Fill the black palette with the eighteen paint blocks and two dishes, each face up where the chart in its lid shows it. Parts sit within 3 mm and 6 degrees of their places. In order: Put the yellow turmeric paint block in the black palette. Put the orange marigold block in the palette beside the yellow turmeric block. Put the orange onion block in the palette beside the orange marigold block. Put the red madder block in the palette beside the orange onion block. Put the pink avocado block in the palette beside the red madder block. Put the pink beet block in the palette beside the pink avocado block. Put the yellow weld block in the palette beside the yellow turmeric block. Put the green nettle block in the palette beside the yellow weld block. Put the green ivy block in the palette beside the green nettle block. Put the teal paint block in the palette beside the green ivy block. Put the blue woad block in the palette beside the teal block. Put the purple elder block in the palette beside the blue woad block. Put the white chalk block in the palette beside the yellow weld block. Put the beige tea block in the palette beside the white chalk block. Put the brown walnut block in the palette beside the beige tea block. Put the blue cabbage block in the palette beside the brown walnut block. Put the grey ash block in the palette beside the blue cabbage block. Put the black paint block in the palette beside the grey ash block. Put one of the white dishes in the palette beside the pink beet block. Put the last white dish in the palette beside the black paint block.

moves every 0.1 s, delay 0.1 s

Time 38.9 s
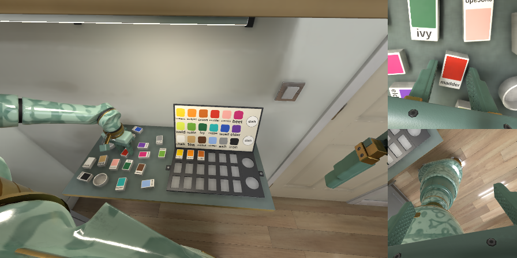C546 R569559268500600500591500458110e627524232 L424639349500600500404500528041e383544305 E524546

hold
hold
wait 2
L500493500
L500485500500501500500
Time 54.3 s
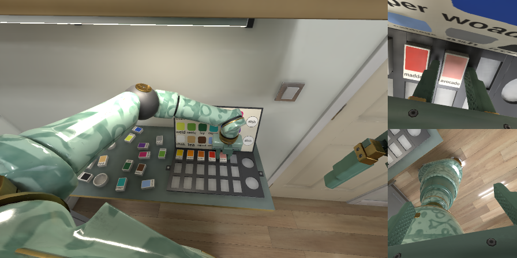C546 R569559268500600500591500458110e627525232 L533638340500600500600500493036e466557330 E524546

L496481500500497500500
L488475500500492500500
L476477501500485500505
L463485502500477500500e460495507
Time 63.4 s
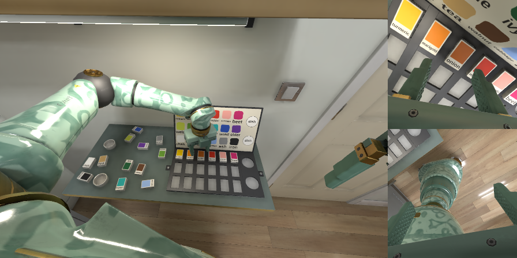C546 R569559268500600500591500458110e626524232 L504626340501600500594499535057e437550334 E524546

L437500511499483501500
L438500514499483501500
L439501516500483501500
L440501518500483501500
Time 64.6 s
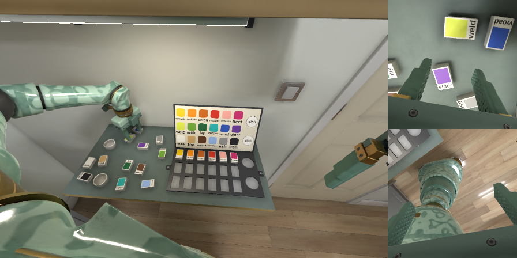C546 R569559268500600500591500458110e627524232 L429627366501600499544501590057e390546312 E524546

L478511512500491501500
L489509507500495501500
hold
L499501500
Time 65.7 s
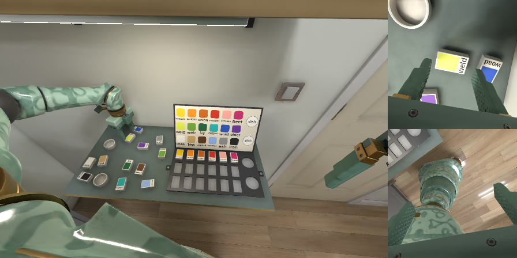C546 R569559268500600500591500458110e627524232 L421632371500600499534501594057e391548313 E524546

hold
hold
L500506499501500500503
L500513498
L500515498500499500500
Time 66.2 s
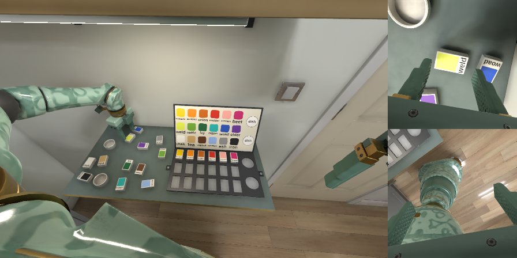C546 R569559268500600500591500458110e627524232 L421633371500600500534500594060e391549313 E524546

L500513499
L500508500
L499504499
L500502499
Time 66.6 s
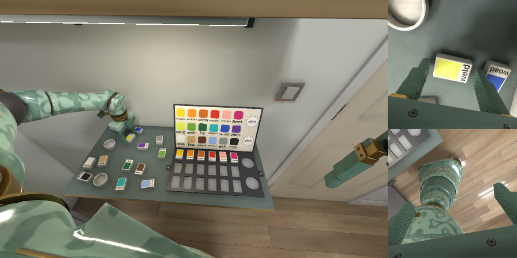C546 R569559268500600500591500458110e627524232 L421638371500600500533500594060e392551313 E524546

hold
L500499500
L500499500501500500460
L500499500501500500460
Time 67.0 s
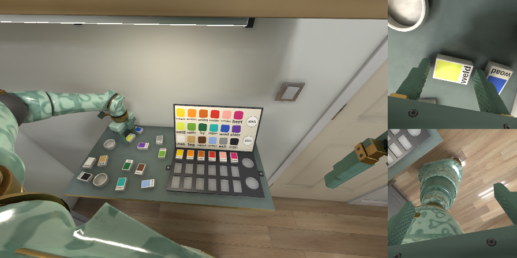C546 R569559268500600500591500458110e627524232 L421639371500600500533500594060e392551314 E524546

L500499499500500500460
L500500500500500500490
L500500500500500500490
L500499500500500500490
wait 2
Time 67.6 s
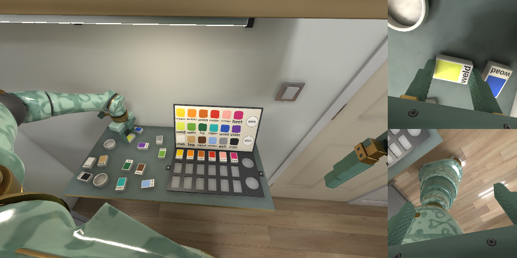C546 R569559268500600500591500458110e627524232 L421639371500600500533500594047e392551313 E524546

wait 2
L500493499
L500485499500499500500
L502476498500495500500
L506472496500489500500
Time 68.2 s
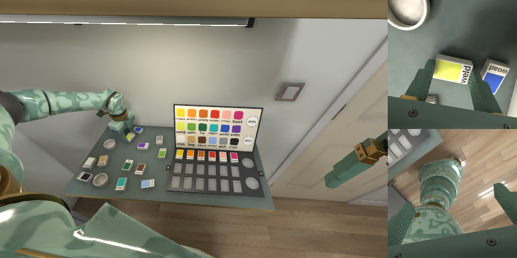C546 R569559268500600500591500458110e627524232 L421636371500600500532500595047e391550313 E524546

L513478492500476500500
L521486487500463500500
L528494482500454500500
L533497478500449500500e502499502
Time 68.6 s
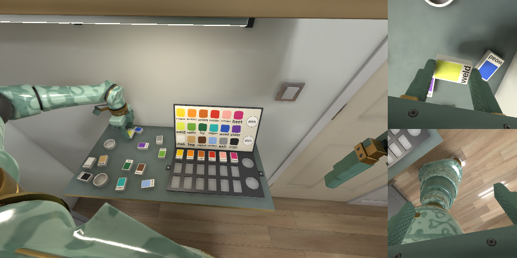C546 R569559268500600500591500458110e627524232 L427627368500600500500500600047e389547311 E524546

L535499476500448500500e504500504
L536499477500448499500e505501505
L536500477500447499500
L536500476500446500500
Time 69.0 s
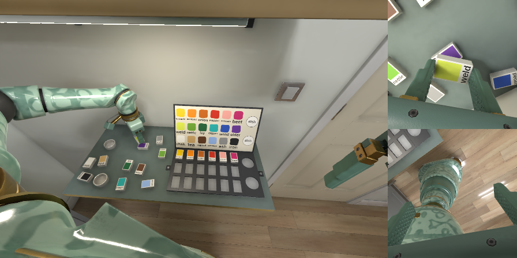C546 R569559268500600500591499458110e627525232 L441627358500600500432500573047e390547312 E524546

L536500476500447500500
L537499476500447500500
L535499476500447500500
L535500477500447500500
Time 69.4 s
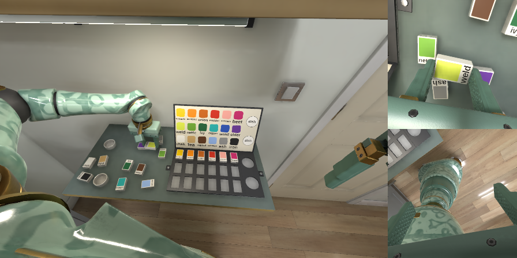C546 R569559268500600500591500458110e627524232 L456626348500600500400500504047e395551316 E524546

L536500477500447499500
L536499477500447499500
L534499477500447500500
L533500478500448500500e523515510
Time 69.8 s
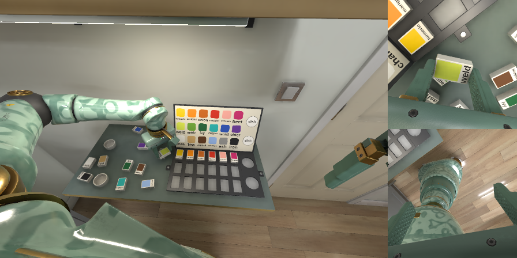C546 R569559268500600500591499458110e627524232 L471627338500600500425500433047e402557320 E524546

L527502482500454500500
L520506487500463500500
L511512492500477499500
L505517496500489499500
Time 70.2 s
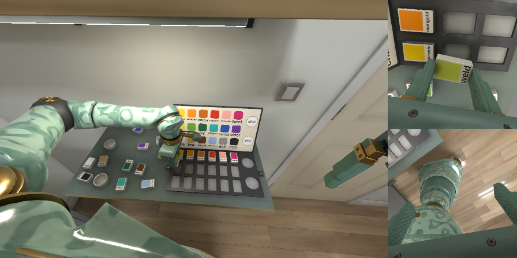C546 R569559268500600500591500458110e626525232 L483628330500600500483500402047e411563323 E524546

L501516499
L500511500
L500505500
hold
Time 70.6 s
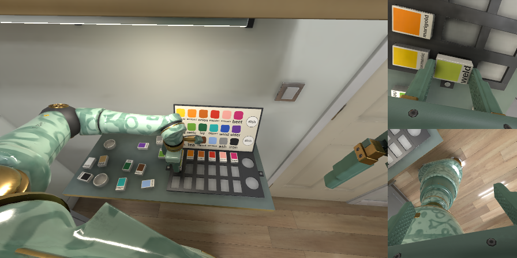C546 R569559268500600500591500458110e627525232 L484634329501600500492500400047e412568322 E524546

hold
L498502499500499500500
L498504498
L498505498
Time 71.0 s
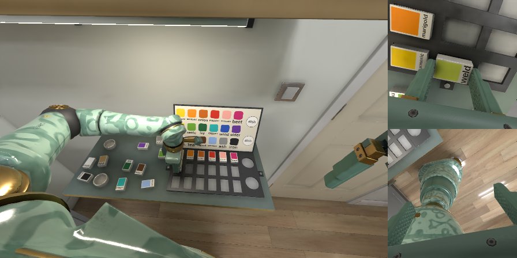C546 R569559268500600500591500458110e627525232 L484635329501600500493500400047e412568322 E524546

L499506499
L500506500
L500505500
hold
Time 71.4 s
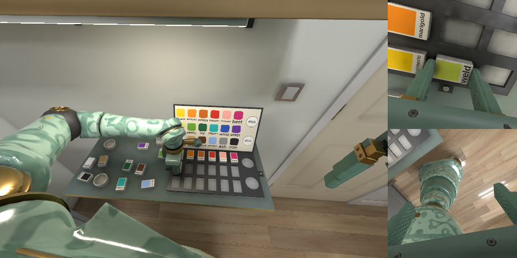C546 R569559268500600500591500458110e627525232 L483638329501600500493500400047e412569321 E524546

hold
L500501500500500500510
L500501500500500500505
L500499500
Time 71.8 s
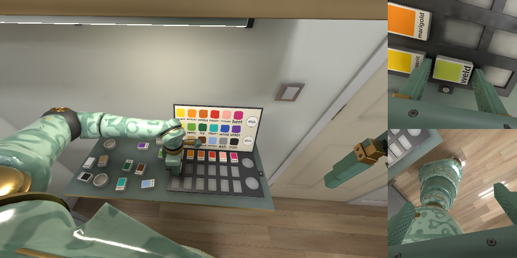C546 R569559268500600500591500458110e627525232 L483639329501600500493500400057e412570321 E524546

L500492500
L499485500500502500500
L497479502500508500500
L494476506500517500489
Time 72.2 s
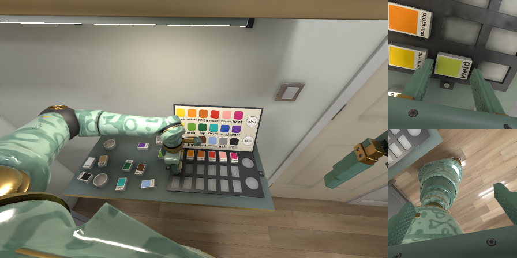C546 R569559268500600500591500458110e627525232 L483634329501600500491500400052e412568322 E524546

L489481511500530501500
L484490516500542501500
L480497520500547500500
L478499522500549500500
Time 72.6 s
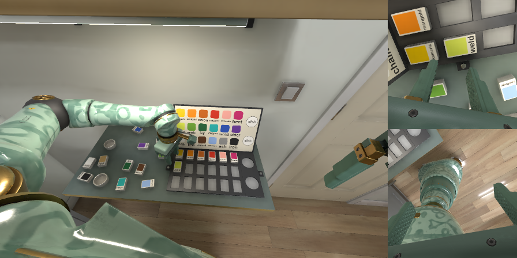C546 R569559268500600500591500458110e627525232 L478628335500600500446500416041e408561323 E524546

L477500522500551500500
L478501521500550500500
L482505518500545500500e493489498
L485509514501540500500
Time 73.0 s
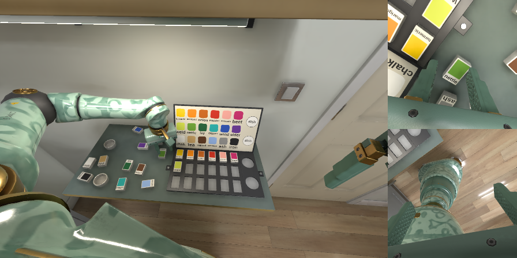C546 R569559268500600500591500458110e627525232 L469628344500600499404500473041e403555321 E524546

L490509509501527500500
L495507504500515500500
L498503501
hold
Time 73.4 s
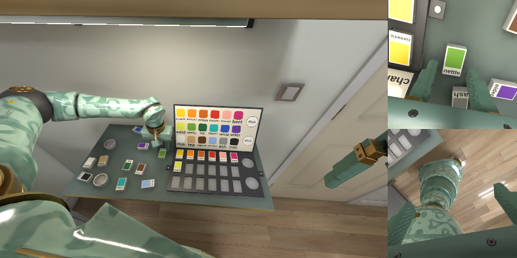C546 R569559268500600500591500458110e627525232 L465632348500600500400500507041e402554321 E524546

L500500500
hold
L500501499
L499506499501498501500
L499512499501496501500
L499515499500496500500
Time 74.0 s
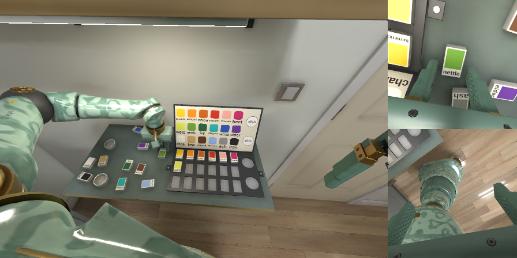C546 R569559268500600500591500458110e627525232 L465633347500600500400500506041e402554321 E524546

L499514499
L500509499
L500504499
hold
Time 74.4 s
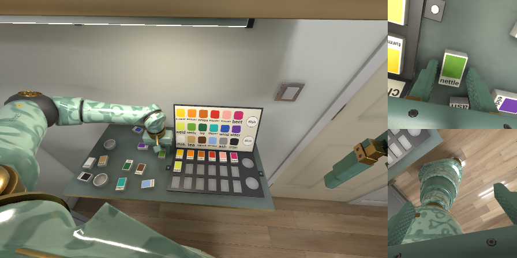C546 R569559268500600500591500458110e627525232 L465639347500600500400500503041e403557321 E524546

L500500500
L500500500500500500460
hold
hold
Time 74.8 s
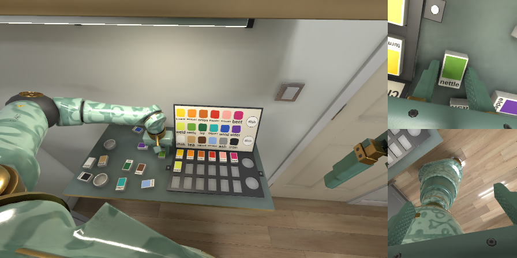C546 R569559268500600500591500458110e627525232 L465639347500600500400500503029e403557321 E524546

hold
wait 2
L500492500
L500484500
L501477499500504500500
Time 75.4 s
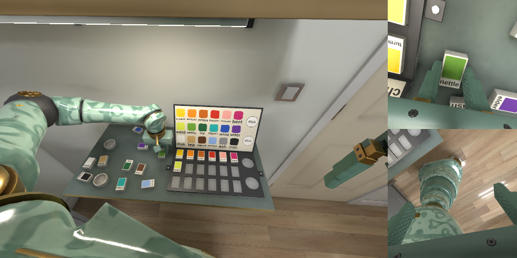C546 R569559268500600500591500458110e627525232 L465637347500600500400500503029e403557320 E524546

L502474497500510500500
L504478494500523500500
L507486490500535500500
L511494487500543500500
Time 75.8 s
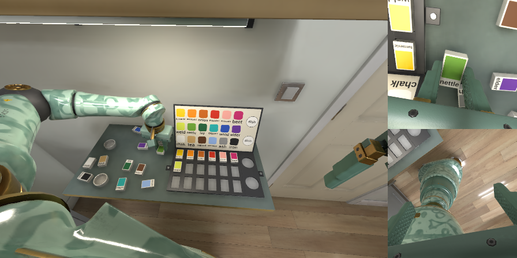C546 R569559268500600500591500458110e627525232 L466628346500600500404500527029e401553320 E524546

L514498485500547500500
L515500485500549500500e511494508
L515500485500549500500
L515499485500549500500
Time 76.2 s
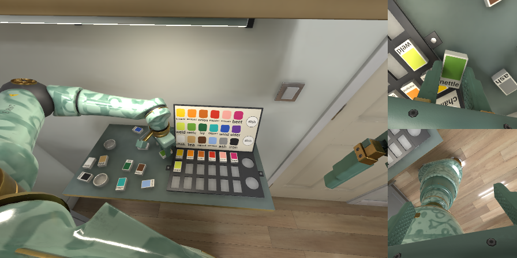C546 R569559268500600500591500458110e627525232 L472627340500600501443499582029e404550323 E524546

L516499485499549499500
L517499486499549499500
L518500487500549499500
L518500489500549500500
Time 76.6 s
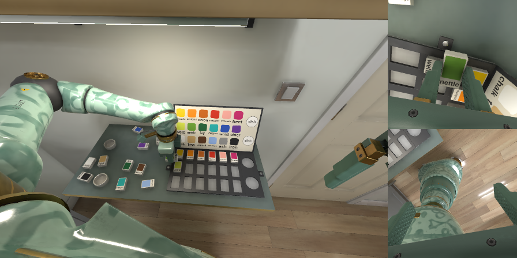C546 R569559268500600500591499458110e627525232 L479627334501600500511500599029e410548326 E524546

L519499490500549500500
L519499492500549500500
L520499493500550499500e523489509
L520500495500549499500
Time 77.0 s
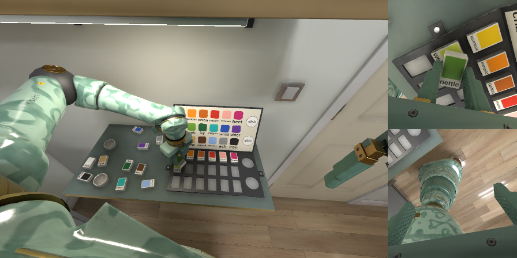C546 R569559268500600500591499458110e627525232 L487627330500600500575500567029e418546330 E524546

L519500497500547499500
L515502498500542500500
L511505499500535500500
L507511499500522500500
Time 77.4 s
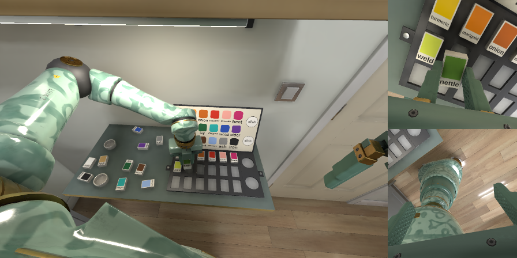C546 R569559268500600500591499458110e627525232 L494628328500600500600500508029e428542333 E524546

L503517500500510500500
L500516499
L499511499
L500505500
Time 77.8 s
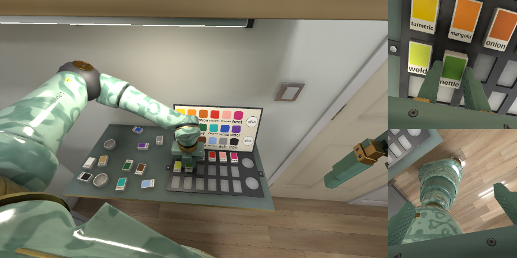C546 R569559268500600500591500458110e627525232 L496634328500600499600500493029e432545333 E524546

hold
hold
hold
L500501500501501500500
L500502500
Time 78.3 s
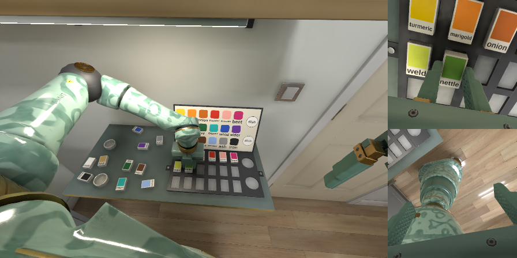C546 R569559268500600500591500458110e627525232 L496635328500600500600500493029e432546333 E524546

L500504499
L500505499
L500505500
L500504500
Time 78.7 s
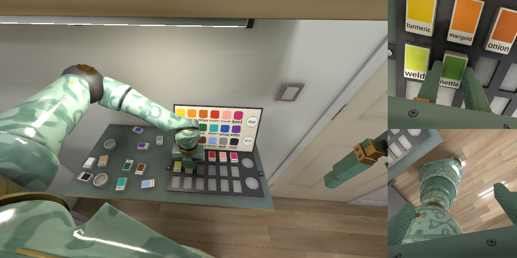C546 R569559268500600500591500458110e627525232 L496637328500600500600500492029e433547333 E524546

hold
hold
hold
L500500499500501500510
L500500499500501500507
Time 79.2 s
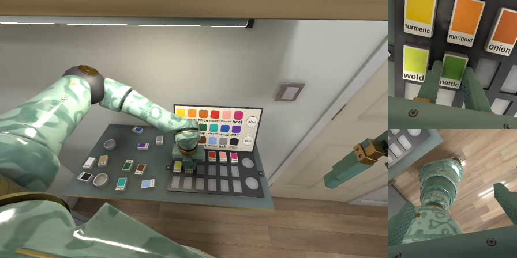C546 R569559268500600500591500458110e627525232 L496638329500600500600500492029e433547333 E524546

L500500500500500500500
hold
L499496500
L499489500
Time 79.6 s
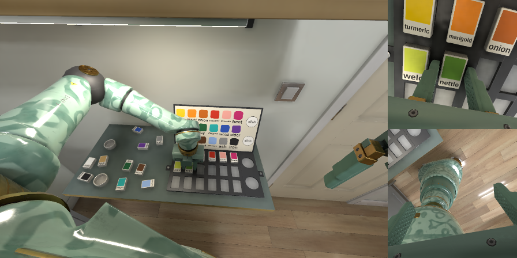C546 R569559268500600500591500458110e627525232 L496638329500600500600500492036e433547333 E524546

L496481500
L489475500
L475477501500501500505
L460485502
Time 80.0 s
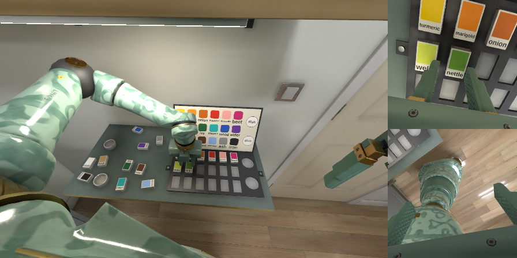C546 R569559268500600500591500458110e626525232 L492630329501600501600499492038e429543333 E524546

L448493502
L441498503500501500500
L438499503e441502467
L436500503500501501500e439511458
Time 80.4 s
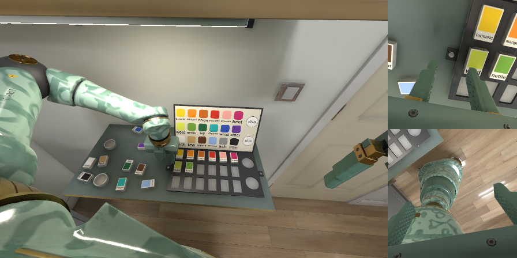C546 R569559268500600500591500458110e627525232 L470627330501600501599499490041e409539326 E524546

L435500503
L436501503500501501500
L442505502
L452510502500501501500
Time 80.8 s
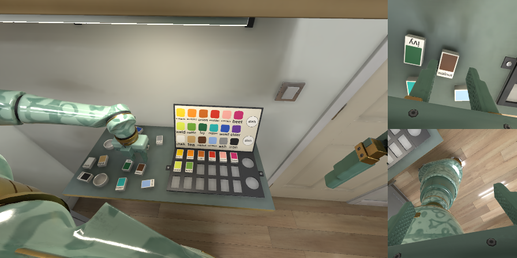C546 R569559268500600500591500458110e627524232 L443627332501600500599499489041e385542306 E524546

L464513502
L480511502
L491507501
L497502500500500501500
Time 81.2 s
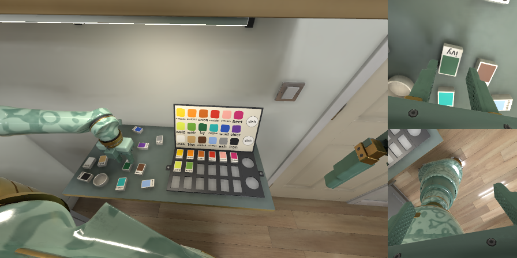C546 R569559268500600500591500458110e627524232 L431632333501600500599499488041e377544296 E524546

L499500500
hold
hold
L500506500
L500513500
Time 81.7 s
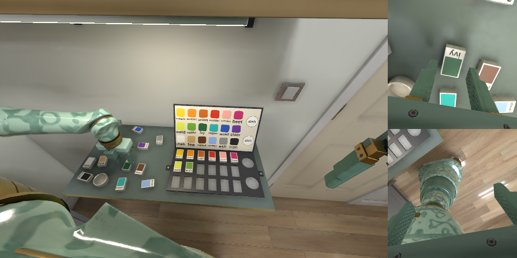C546 R569559268500600500591500458110e627524232 L430632333500600500599500488041e377544296 E524546

L500516499
L500513499
L500508500
L500504500
